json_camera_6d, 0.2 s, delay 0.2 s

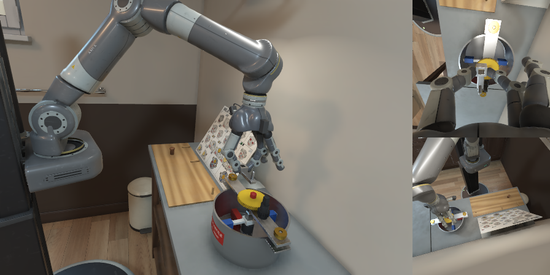R 106 79 627, -9 93 36, 92 -6 38, 18, tips 0 -21 175, 30 94 176, 0 19 178, -30 108 171. Camera 525, 9 -93 -36
{"arm": {"position": [0.106, 0.079, 0.627], "rotation": [-0.376, -0.363, 0.852, 0.923, -0.062, 0.381], "gripper": 0.018, "thumb": [0.000, -0.021, 0.175], "index": [0.030, 0.094, 0.176], "middle": [0.000, 0.019, 0.178], "ring": [-0.030, 0.108, 0.171]}}

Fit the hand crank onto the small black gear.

{"arm": {"position": [0.157, 0.099, 0.554], "rotation": [-0.325, -0.364, 0.873, 0.943, -0.049, 0.330], "gripper": 0.003, "thumb": [0.000, -0.003, 0.168], "index": [0.030, 0.095, 0.176], "middle": [0.000, -0.009, 0.164], "ring": [-0.030, 0.108, 0.170]}}
